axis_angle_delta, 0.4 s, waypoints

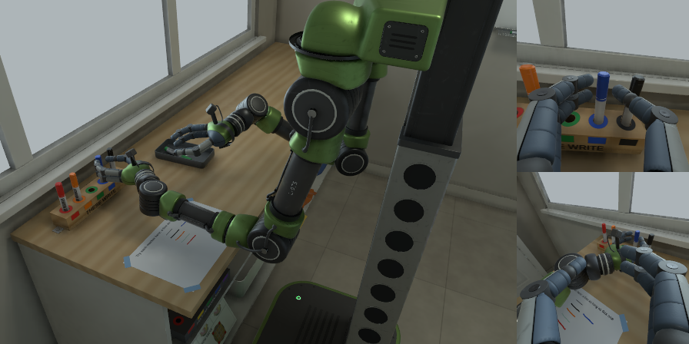R 487 95 981, 78 57 -25, 59 -80 0, 44, tips 0 -31 145, 12 30 147, -12 30 147. L 722 134 878, 100 -3 0, -3 -100 1, 24, tips 0 21 144, 12 -20 147, -12 -21 147. Base. Camera -69 916 1583, 30 -76 -57, -92 -39 4

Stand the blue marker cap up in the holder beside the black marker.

right position: 0.0 0.0 0.0; gripper: 4.4; thumb: 0.0 0.0 0.0; index: 0.0 -0.1 0.0; middle: 0.0 -0.1 0.0
left position: -8.5 0.2 2.7; gripper: 4.4; thumb: 0.0 1.0 0.1; index: 0.0 -1.0 0.0; middle: 0.0 -1.0 0.0
base: 0.0 0.0 0.0
